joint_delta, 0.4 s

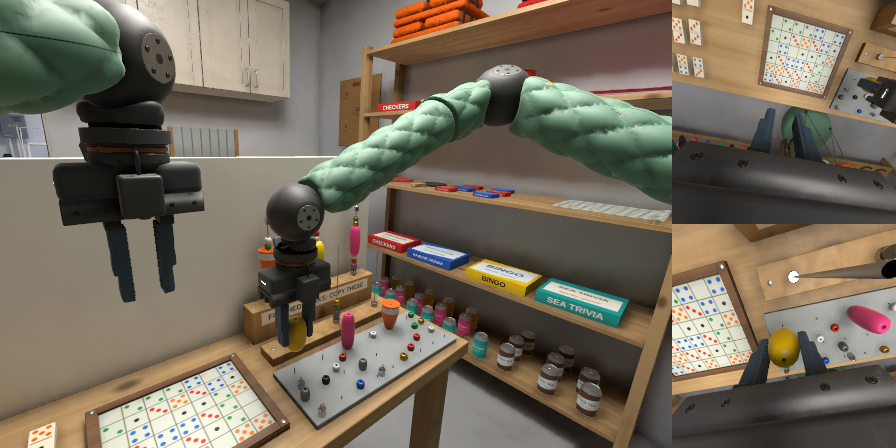R joints 116 5 -115 103 112 -64 85, 631 202 89, 0 0 -100, 5 -100 0, 37. L joints -45 105 62 125 108 -97 52, 568 410 257, 0 0 -100, 5 -100 0, 24. Torso joints 539. Camera 215 438 401, 77 -58 -25, -60 -80 3

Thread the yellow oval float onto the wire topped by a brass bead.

R546547537496552440451498 L499500500500500500500500
